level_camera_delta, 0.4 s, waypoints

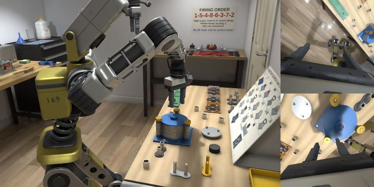R 150 415 991, 0 100 0, -80 0 -60, 54. L -33 137 1343, 0 100 0, 24 0 -97, 110. Base. Camera 1366, -1 35 94, 100 3 0

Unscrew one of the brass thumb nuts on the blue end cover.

R499530501500503500500 L500500500 B500500500
